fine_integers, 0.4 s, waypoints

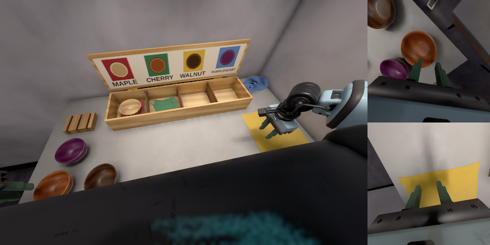R 345 -427 75, -1 0 -100, 100 0 -1, 39. L 290 486 101, 8 -16 -98, -48 86 -17, 33. Base. Head -12 55. Camera 148 -14 549, 56 -11 -82, -20 -98 0
34515,-42745,7523,-22225,-22141,133,3872,28984,48610,10103,-7714,29958,-2660,3311,0,0,0,-2008,9675

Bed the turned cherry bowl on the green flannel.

34544,-42727,7470,-22223,-22142,147,3872,27406,49843,9594,-7551,29995,-2681,3311,72,-5,1,-2014,9667
